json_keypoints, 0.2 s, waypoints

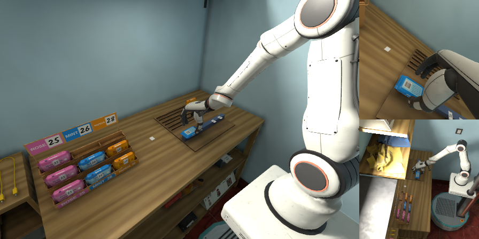R 611 -30 915, 7 1 -100, 99 11 7, 69, tips 21 21 177, 34 112 178, 9 112 178, -14 57 93, -30 56 85. Base. Camera 56 459 1493, 65 -48 -59, -57 -82 4
{"arm": {"points": [602.5, -30.4, 1034.5, 567.1, -34.6, 911.6, 655.6, -24.9, 918.2], "thumb": [20.8, 21.4, 176.6], "index": [34.1, 111.9, 178.3], "middle": [9.3, 112.1, 177.6], "ring": [-13.7, 57.4, 93.4], "little": [-30.4, 55.8, 84.9]}, "base": [0.0, 0.0, 0.000]}

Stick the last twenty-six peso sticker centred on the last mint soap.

{"arm": {"points": [611.1, -29.8, 1012.8, 570.1, -34.4, 892.1, 656.2, -25.8, 893.6], "thumb": [20.9, 23.4, 176.6], "index": [34.1, 109.9, 178.3], "middle": [9.3, 111.1, 177.6], "ring": [-13.8, 57.4, 92.9], "little": [-30.2, 55.8, 85.1]}, "base": [0.0, 0.2, 0.000]}
